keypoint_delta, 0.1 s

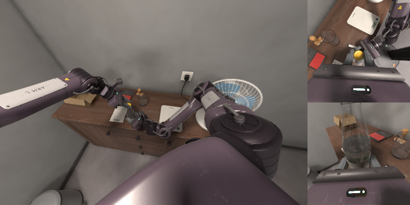R -161 617 393, -73 34 60, 64 0 77, 55. L -148 473 384, 55 82 14, 24 1 -97, 30. Camera 695, 0 76 64, 100 0 0

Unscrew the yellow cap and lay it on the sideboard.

R500499501503502503497502496 L501501491492500547501500488
